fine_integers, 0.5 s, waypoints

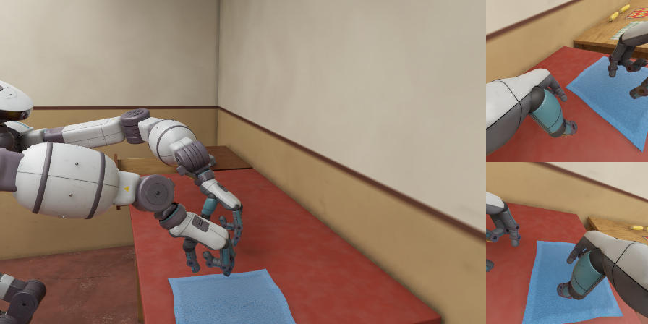R 881 -404 881, 7 24 -97, 97 -23 1, 37, tips 21 19 153, 21 97 155, 9 55 93. L 907 -238 879, -8 -25 -96, -97 23 2, 36, tips 21 -19 153, 21 -97 155, 9 -54 93. Base. Camera 889 -1244 1379, 7 96 -26, 100 -6 4
88144,-40400,88148,-23342,-18484,-3084,3655,2102,1873,15297,2138,9674,15483,880,5462,9311,90688,-23780,87880,18038,-22836,2153,3636,2150,-1894,15312,2145,-9715,15492,865,-5425,9305,0,0,0

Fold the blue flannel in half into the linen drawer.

93358,-50985,87707,-20482,-22004,-2000,3641,2111,1852,15297,2137,9690,15483,877,5470,9309,90664,-31200,87357,21828,-20359,1978,3661,2162,-1900,15311,2151,-9694,15491,863,-5425,9315,-3,-11,-6
